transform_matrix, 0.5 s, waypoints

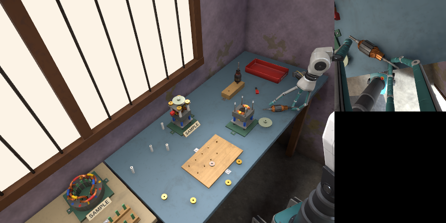R 461 -197 16, 10 22 -97, -39 -89 -24, 79, tips 0 -122 188, 7 4 199, -7 4 199. Base. Camera -256 657 1004, 72 -16 -68, -35 -92 -15
matrix: 0.916 -0.390 0.096 0.461 -0.401 -0.889 0.222 -0.197 -0.001 -0.242 -0.970 0.016; gripper: 0.079; thumb: 0.000 -0.122 0.188; index: 0.007 0.004 0.199; middle: -0.007 0.004 0.199
base: 0.000 0.000 0.000

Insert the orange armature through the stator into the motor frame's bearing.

matrix: 0.916 -0.393 0.085 0.463 -0.402 -0.893 0.204 -0.195 -0.004 -0.221 -0.975 0.035; gripper: 0.077; index: 0.006 0.004 0.199
